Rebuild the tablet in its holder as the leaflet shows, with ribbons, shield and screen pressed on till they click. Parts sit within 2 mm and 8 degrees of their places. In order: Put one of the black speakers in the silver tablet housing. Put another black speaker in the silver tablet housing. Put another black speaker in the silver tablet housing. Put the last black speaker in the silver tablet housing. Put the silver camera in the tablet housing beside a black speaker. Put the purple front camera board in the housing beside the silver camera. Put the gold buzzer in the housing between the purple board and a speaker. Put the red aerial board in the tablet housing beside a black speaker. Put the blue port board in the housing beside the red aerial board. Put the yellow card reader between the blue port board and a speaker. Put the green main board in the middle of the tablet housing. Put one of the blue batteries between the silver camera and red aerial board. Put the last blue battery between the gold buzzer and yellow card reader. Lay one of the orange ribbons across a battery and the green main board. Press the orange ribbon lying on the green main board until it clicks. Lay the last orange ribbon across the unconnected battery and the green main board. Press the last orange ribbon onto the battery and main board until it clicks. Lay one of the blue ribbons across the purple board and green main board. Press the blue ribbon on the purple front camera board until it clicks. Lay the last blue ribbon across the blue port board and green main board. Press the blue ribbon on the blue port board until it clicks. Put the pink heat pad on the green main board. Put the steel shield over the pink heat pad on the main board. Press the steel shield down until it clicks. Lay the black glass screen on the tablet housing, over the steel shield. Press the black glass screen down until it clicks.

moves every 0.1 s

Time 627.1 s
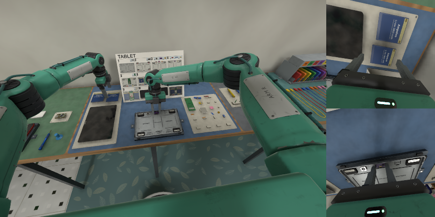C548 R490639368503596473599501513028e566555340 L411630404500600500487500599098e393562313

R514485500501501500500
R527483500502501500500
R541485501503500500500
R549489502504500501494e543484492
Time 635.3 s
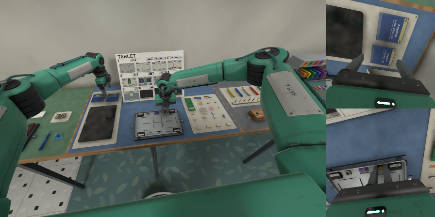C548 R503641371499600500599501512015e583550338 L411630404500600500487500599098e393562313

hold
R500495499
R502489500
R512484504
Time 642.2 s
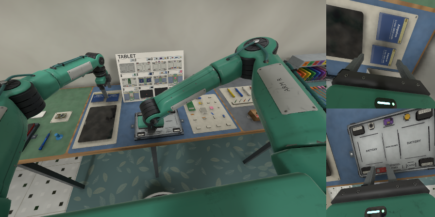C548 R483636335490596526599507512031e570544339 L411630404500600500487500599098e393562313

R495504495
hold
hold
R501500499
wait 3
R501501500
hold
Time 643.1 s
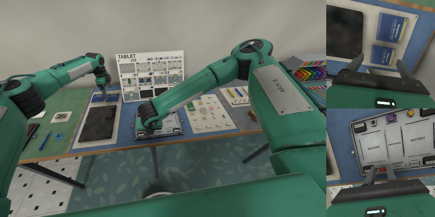C548 R482637334490596526599507513031e569545340 L411630404500600500487500599098e393562313

hold
hold
R501504499502500500500
R500507498504500501500
R500507498
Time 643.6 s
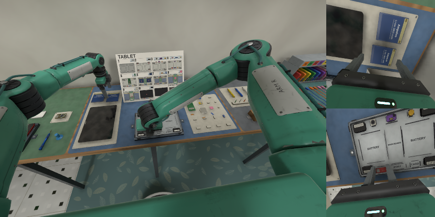C548 R482638334489595528599507513031e568546340 L411630404500600500487500599098e393562313

R500505499
R501503500
R501502500
hold
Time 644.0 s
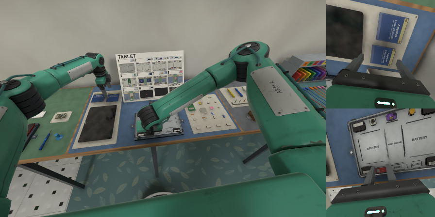C548 R482640334489595529599507513031e568547340 L411630404500600500487500599098e393562313

R500501499501501500503
hold
R500500499500500500500
R501495499
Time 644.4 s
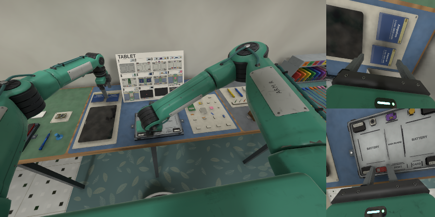C548 R481640334489595530599507512034e568547340 L411630404500600500487500599098e393562313

R502489501
R510486508499501500500e513486497
R519484516498501499500
R529486524497502499500
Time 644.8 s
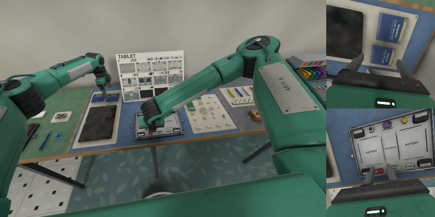C548 R486634338490595528599507511034e573542339 L411630404500600500487500599098e393562313

R535490530496503499523
R538494533496504498500
R539496533496503498500e535496490
R539497533496503499500e533497489
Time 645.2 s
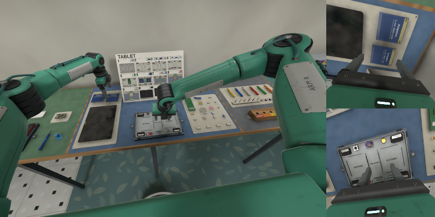C548 R501630352493597523600505506057e590540335 L411630404500600500487500599098e393562313

R539498534495504499500
R538499533496503499500
R538500533496503499500
R538502533496503498500
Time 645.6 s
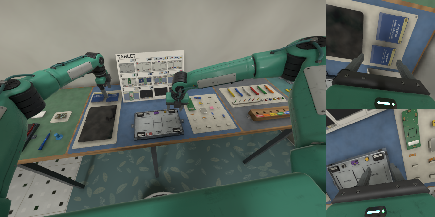C548 R518629367495599516600505501057e603541330 L411630404500600500487500599098e392562313

R538502533496503498500
R538503533496503499500e512505495
R538504534496504499500e509504496
R538505533496504499500
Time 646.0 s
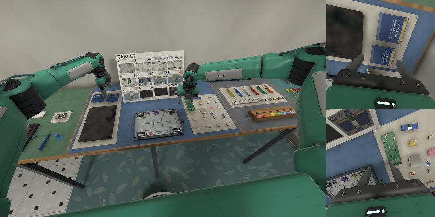C548 R535631381497600509600503496057e608544327 L411630404500600500487500599098e392562313

R538506533496503499500
R538507533497503499500
R536509532497503499500
R531511528497503499500
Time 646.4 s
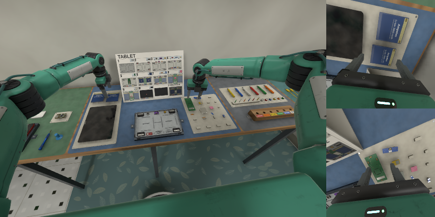C548 R551633396499600503600502491057e610548327 L411630404500600500487500599098e392562313

R526512522497502499500
R518510515
R511507509
R505504503
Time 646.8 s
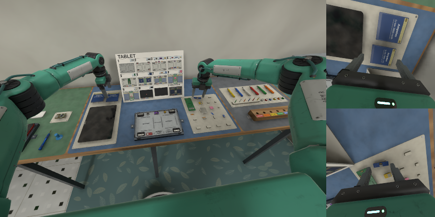C548 R560638403499600500599501489057e608553329 L411630404500600500487500599098e392562313

hold
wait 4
R499500499
hold
R499500499
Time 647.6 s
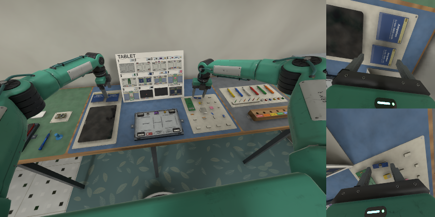C548 R560638403499600501599501489057e608553329 L411630404500600500487500599098e392562313

R499500499
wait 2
R500504500
R500508500
R500509499
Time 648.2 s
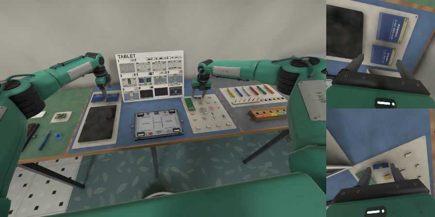C548 R560640404499600501599501489057e607554329 L411630404500600500487500599098e392562313

R499507499
R499504499
R500502499
hold
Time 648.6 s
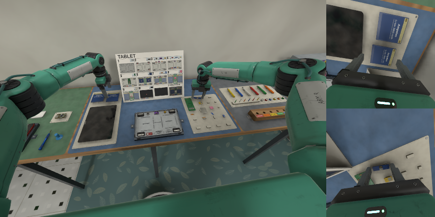C548 R560641404499600501599501489057e607555329 L411630404500600500487500599098e392562313

R500501499500500500490
hold
hold
hold
R500499499
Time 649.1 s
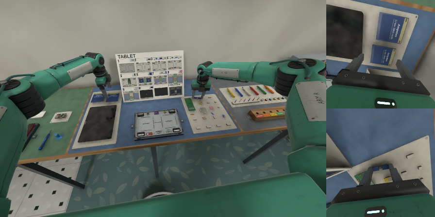C548 R560642404499600501599501489049e607555329 L411630404500600500487500599098e392562313

R499495498
R498490496
R490486489500499500500
R482485480500498500500e503485497
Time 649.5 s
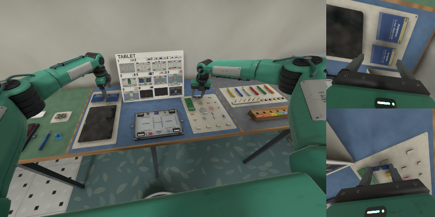C548 R557637401499600501600501490049e608553329 L411630404500600500487500599098e392562313

R473486470500497500500
R468489464500497500500
R465493461500497500500
R465495462500496501500
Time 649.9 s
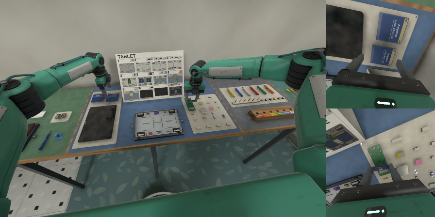C548 R543633386499600501600501495049e609547327 L411630404500600500487500599098e392562313

R465497461499496501500
R465498461499496500500
R465499461500496500500e486492506
R465500461500496501500e483492507
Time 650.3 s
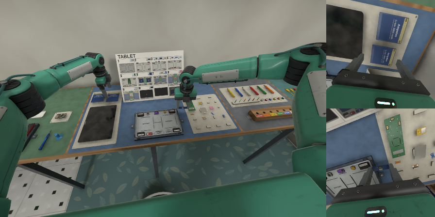C548 R528632370499600501600501501049e606544329 L411630404500600500487500599098e392562313

R465501461500497501500
R465501461499497500500
R465502462499496500500
R464504461500496501500
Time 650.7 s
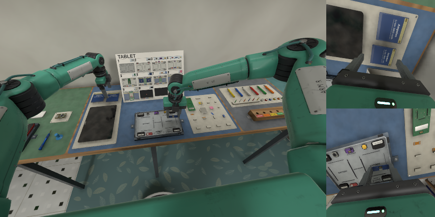C548 R512633353499600501600501507049e597542332 L411630404500600500487500599098e393562313

R465506461500497501500
R467507463500497500500
R470508467500497500500e469502509
R476509472499497501500e474501506
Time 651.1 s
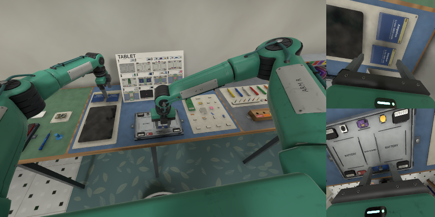C548 R498636338498600501599501511049e585543337 L411630404500600500487500599098e393562313

R484508481e482503504
R491507488500499500500e489505503
R496504494
R499502497
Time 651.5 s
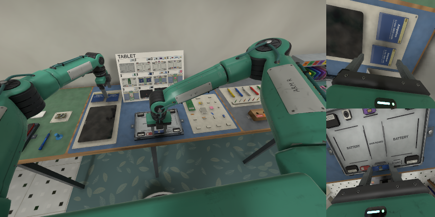C548 R494638334498600500599502512049e579544338 L411630404500600500487500599098e393562313

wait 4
R501501500
hold
hold
hold
R500504499
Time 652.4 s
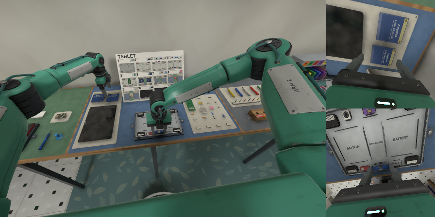C548 R495638334498600500599502512049e580544338 L411630404500600500487500599098e393562313

R500507499501500501500
R500507499
R501505499
R501503499
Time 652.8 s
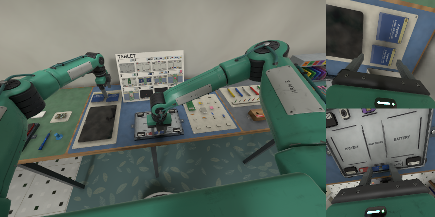C548 R495640334497600501599502512049e579546338 L411630404500600500487500599098e393562313

R500502499
hold
R500501500500500500503
hold
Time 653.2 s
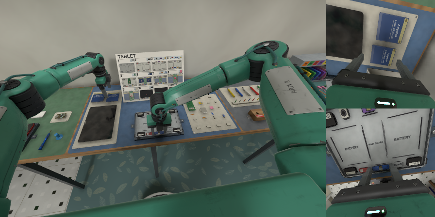C548 R494641335498600501599502512052e579546338 L411630404500600500487500599098e393562313

R501500499
R501495499
R502489501
R510484508
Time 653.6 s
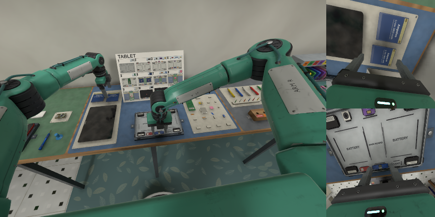C548 R495637335498600501599502512052e580544338 L411630404500600500487500599098e393562313

R521483516
R532486526
R539490532500500499482e536492488
R542493534e535494487
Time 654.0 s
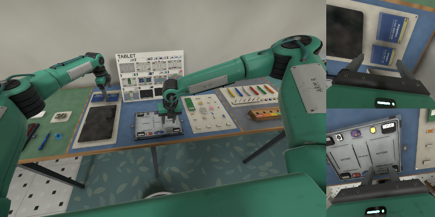C548 R510631347498600501599502512034e593541334 L411629404500600500487500599098e392562313

R543495535
R542498535
R542500535
R542501535
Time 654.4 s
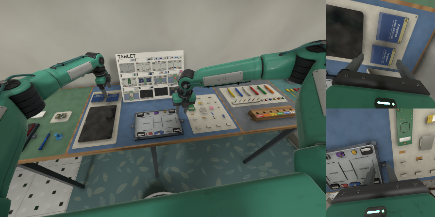C548 R528630362498600501599502512034e607542328 L411630404500600500487500599098e392562313

R543502535500500499500e519503490
R542504535e515504492
R541505535e513506493
R542507534e510508495
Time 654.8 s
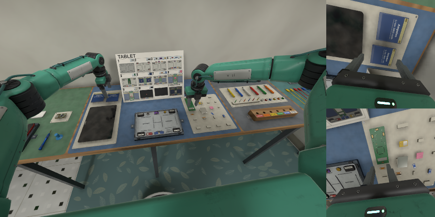C548 R546632378499600500599501512034e615544324 L411630404500600500487500599098e392562313

R541509533
R536511529
R529512524501500499500
R520510517
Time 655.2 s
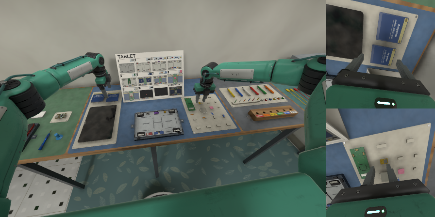C548 R561636390499600501599501512034e617548322 L411630404500600500487500599098e392562313

R511508509
R505505503
hold
hold
hold
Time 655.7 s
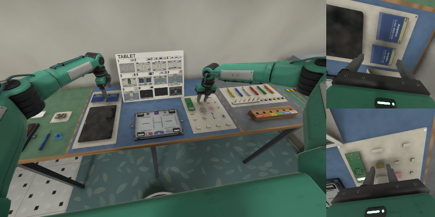C548 R563638391499600501599500512034e617550323 L411630404500600500487500599098e392562313

hold
R499500499
R498499499
hold
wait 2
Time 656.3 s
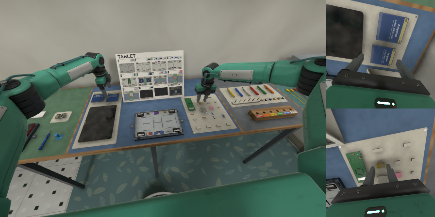C548 R563638391499600501599500512034e617550323 L411630404500600500487500599098e392562313

R500505499
R500509499
R500510499499500500500
R500507499
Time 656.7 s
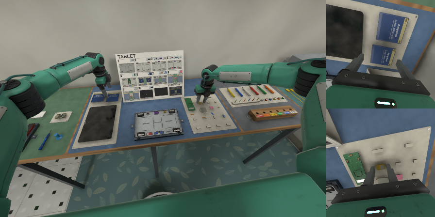C548 R563641391499600500599501512034e617551323 L411630404500600500487500599098e392562313

R500504499
hold
hold
R500500499500500500489
hold
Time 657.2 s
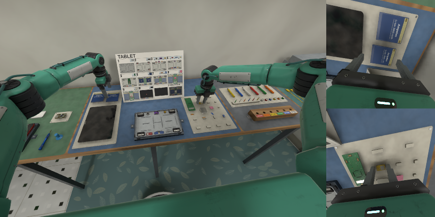C548 R563642391499600500599501512025e616552323 L411630404500600500487500599098e392562313

hold
hold
hold
R499495499
R497489497
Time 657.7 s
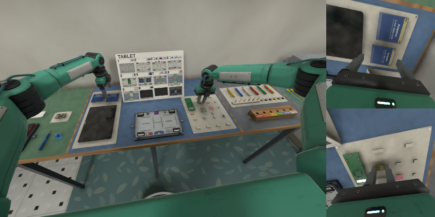C548 R563641391499600500599501512025e616551323 L411630404500600500487500599098e392562313

R489485488
R479484478
R470486469e499486499
R464489463e494485502
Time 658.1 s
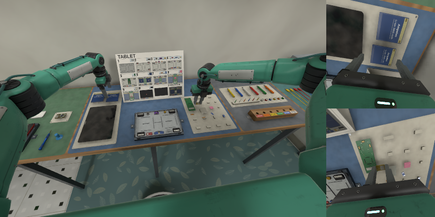C548 R552634381499600500599501512025e617547322 L411630404500600500487500599098e392562313

R461493460
R461496460
R461497460
R461499460
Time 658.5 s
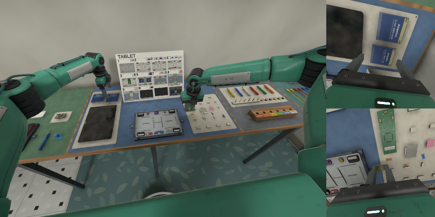C548 R536632364500600500599500512025e613543324 L411630404500600500487500599098e392562313

R461501460500500500500
R461504459e475497513
R461506460e471497514
R463507461e469500514
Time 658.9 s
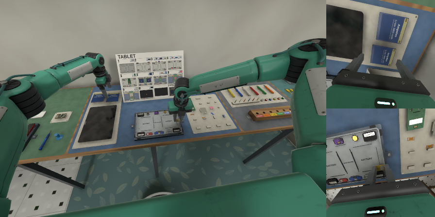C548 R518634348500600501599500512025e603542330 L411630404500600500487500599098e393562313

R467509465e470503513
R473510472
R481509480
R489508488
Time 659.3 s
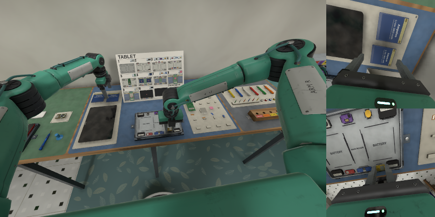C548 R508638337500600500599500512025e593544334 L411630404500600500487500599098e393562313

R495505494
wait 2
R501500499
R501501499
R501504499
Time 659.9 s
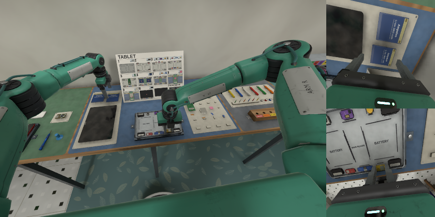C548 R507639336500600500599500512025e591544335 L411630404500600500487500599098e393562313

R502507500
R501506500
R501505499
hold
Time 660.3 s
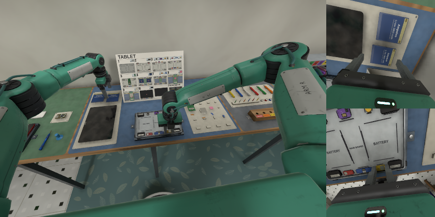C548 R508641336500600500599500512025e591546335 L411630404500600500487500599098e393562313

R500502499
hold
R500501499500499500503
hold
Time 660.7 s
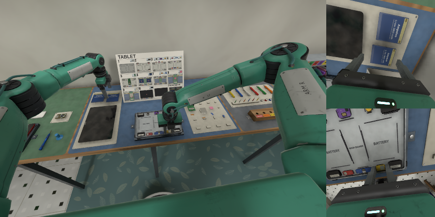C548 R508641336500600500599500513028e591546335 L411630404500600500487500599098e393562313

R500500499
R500495499
R502489501
R508484510
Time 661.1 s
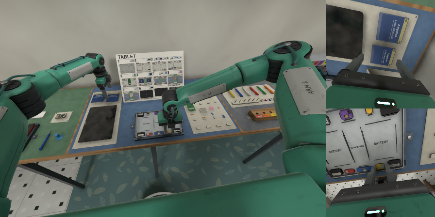C548 R508638337500600500599500513028e592545335 L411630404500600500487500599098e393562313

R515481521
R523483532
R528489540500500500524e524493489
R531494544
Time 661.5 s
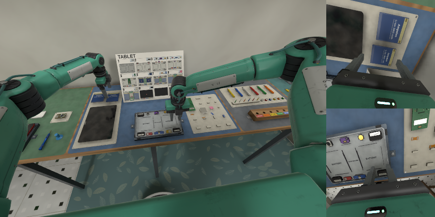C548 R518631352499600500599500513043e601541331 L411630404500600500487500599098e392562313

R531497545
R531500545
R531503544
R532506545501501500500
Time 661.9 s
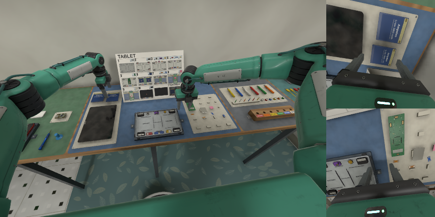C548 R532631372500600500599501513052e607543328 L411629404500600500487500599098e392562313

R530509543
R527512538501500500500
R522514530e495508504
R514513520e496507503
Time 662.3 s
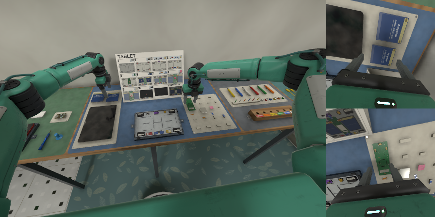C548 R543636387499600500599501513052e608547328 L411630404500600500487500599098e392562313

R508510511e496506503
R503505504
hold
hold
R499505499
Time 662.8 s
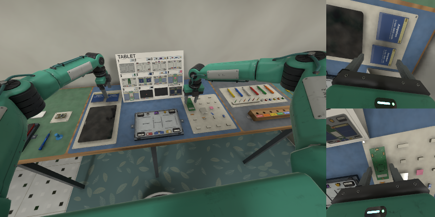C548 R545638389499600501599501513052e607549329 L411630404500600500487500599098e392562313

R499509499
R499509499
R499506499
R500504499
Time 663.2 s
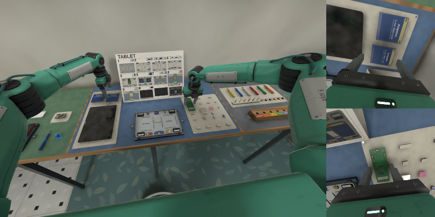C548 R544641389499600501599501513052e607551329 L411630404500600500487500599098e392562313

R500502499
hold
R500500499500500500489
hold
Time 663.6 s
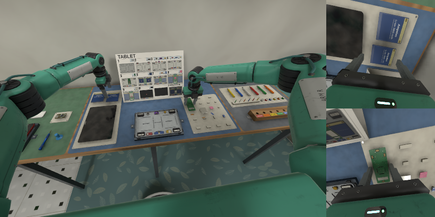C548 R544642389499600501599501513043e607551329 L411630404500600500487500599098e392562313

hold
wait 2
R499495499
R497489497
R488484491
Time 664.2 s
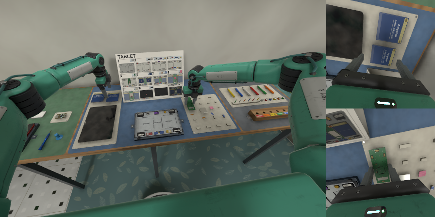C548 R544640389499600501599501513043e607550329 L411630404500600500487500599098e392562313

R478483483
R467485475
R460489471
R457494468e479490508
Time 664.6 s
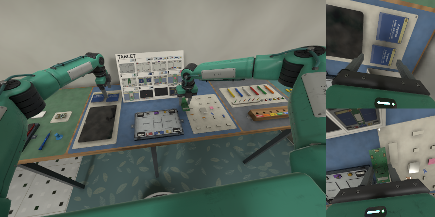C548 R531633380499600501599501513043e603546330 L411630404500600500487500599098e392562313

R456497467
R457499468
R456501467
R457504467
